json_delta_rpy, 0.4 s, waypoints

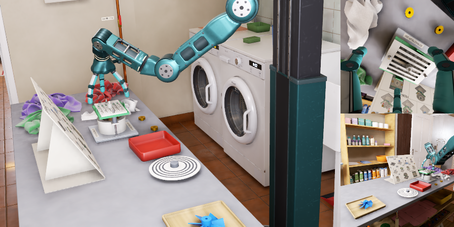R 553 -278 969, 0 1 -100, -13 99 1, 148, tips 0 -83 153, 72 42 152, -72 42 152. Base. Camera 625 1483 1514, -17 -92 -35, -98 20 -7

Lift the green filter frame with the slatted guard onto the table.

{"arm": {"position": {"x": -1.0, "y": 0.2, "z": -22.2}, "rotation": {"roll": -0.2, "pitch": -0.3, "yaw": 0.1}, "thumb": {"thumb_x": 0.0, "thumb_y": 0.2, "thumb_z": -0.1}, "index": {"index_x": -0.1, "index_y": 0.0, "index_z": 0.1}, "middle": {"middle_x": 0.3, "middle_y": -0.1, "middle_z": -0.5}}}
